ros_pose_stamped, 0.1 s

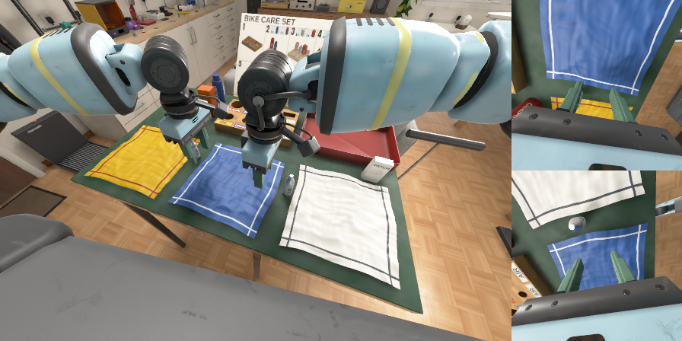R 440 49 91, 0 -1 -100, -98 18 0, 51. L 476 230 90, 0 0 -100, -98 20 0, 49. Base. Head 12 52. Camera 197 16 417, 60 13 -79, 21 -98 0
right_pose: {position: {x: 0.4404, y: 0.0488, z: 0.0913}, orientation: {x: 0.641, y: -0.767, z: 0.004, w: 0.005}}
right_gripper: {position: 0.0511}
left_pose: {position: {x: 0.4758, y: 0.2295, z: 0.0903}, orientation: {x: 0.634, y: -0.773, z: -0.001, w: 0.002}}
left_gripper: {position: 0.0491}
base: {forward: 0.0000, left: 0.0000, turn_left: 0.000}
head: {pan: 0.211, tilt: 0.908}

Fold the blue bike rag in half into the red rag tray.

right_pose: {position: {x: 0.4404, y: 0.0487, z: 0.0823}, orientation: {x: 0.641, y: -0.768, z: 0.000, w: 0.003}}
right_gripper: {position: 0.0481}
left_pose: {position: {x: 0.4756, y: 0.2305, z: 0.0803}, orientation: {x: 0.635, y: -0.773, z: -0.002, w: 0.002}}
